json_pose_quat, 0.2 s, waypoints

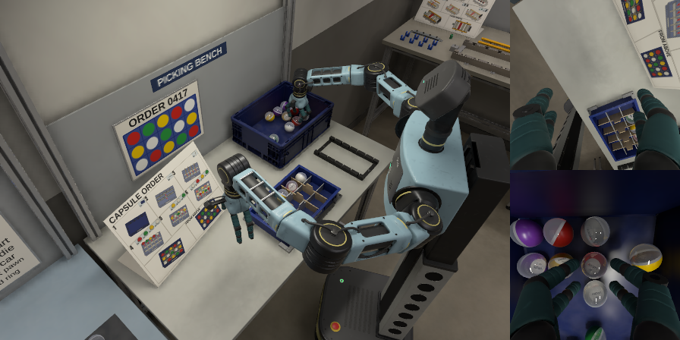R 510 -517 80, 1 -14 -99, -90 43 -7, 41, tips 18 -29 131, 19 29 131, -19 29 131, -19 -29 131. L 550 254 250, 0 0 -100, 64 -77 0, 112, tips 18 66 131, 19 -66 131, -19 -66 131, -19 66 131. Base. Camera 311 874 1160, 19 -66 -72, -96 -28 0
{"right": {"position": [0.510, -0.517, 0.080], "rotation": [0.034, 0.532, -0.844, 0.062], "gripper": 0.041, "thumb": [0.018, -0.029, 0.131], "index": [0.019, 0.029, 0.131], "middle": [-0.019, 0.029, 0.131], "ring": [-0.019, -0.029, 0.131]}, "left": {"position": [0.550, 0.254, 0.250], "rotation": [0.001, -0.941, -0.339, 0.000], "gripper": 0.112, "thumb": [0.018, 0.066, 0.131], "index": [0.019, -0.066, 0.131], "middle": [-0.019, -0.066, 0.131], "ring": [-0.019, 0.066, 0.131]}, "base": [0.000, 0.000, 0.000]}

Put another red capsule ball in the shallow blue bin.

{"right": {"position": [0.512, -0.522, 0.050], "rotation": [0.032, 0.533, -0.843, 0.062], "gripper": 0.040, "thumb": [0.018, -0.028, 0.131], "middle": [-0.019, 0.028, 0.131], "ring": [-0.019, -0.028, 0.131]}, "left": {"position": [0.550, 0.255, 0.250], "rotation": [0.003, -0.943, -0.332, -0.001], "thumb": [0.019, 0.066, 0.131], "middle": [-0.019, -0.065, 0.131]}, "base": [0.000, 0.000, 0.001]}
